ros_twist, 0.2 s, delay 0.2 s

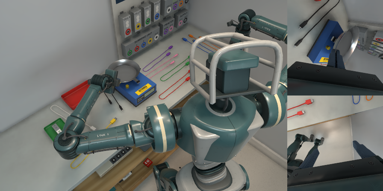R 463 -342 209, -1 0 -100, 50 -87 0, 110. L 455 314 164, 62 -40 -67, 57 -36 74, 2. Base. Camera -384 358 1003, 64 -14 -76, -23 -97 -2

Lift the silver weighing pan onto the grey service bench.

right_twist: {linear: {x: 0.000, y: 0.000, z: 0.000}, angular: {x: 0.00, y: 0.00, z: 0.00}}
right_gripper: {position: 0.110}
left_twist: {linear: {x: -0.062, y: 0.191, z: -0.050}, angular: {x: -0.01, y: -0.01, z: -0.70}}
left_gripper: {position: 0.000}
cmd_vel: {linear: {x: 0.000, y: 0.000}, angular: {z: 0.00}}
